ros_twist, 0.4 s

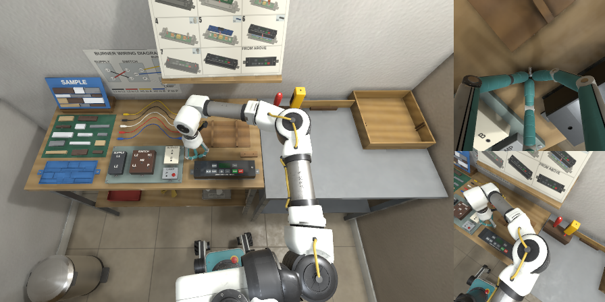R 556 65 12, 0 1 -100, -97 -24 0, 4, tips 0 -9 200, 10 6 199, -4 3 199. Camera 107 -13 952, 43 -6 -90, -15 -99 0

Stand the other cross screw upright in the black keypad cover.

twist: {linear: {x: -0.002, y: 0.001, z: 0.013}, angular: {x: 0.00, y: 0.00, z: 0.00}}
gripper: {position: 0.001}
thumb: {thumb_x: 0.000, thumb_y: 0.000, thumb_z: 0.000}
index: {index_x: 0.000, index_y: 0.000, index_z: 0.000}
middle: {middle_x: 0.000, middle_y: 0.000, middle_z: 0.000}
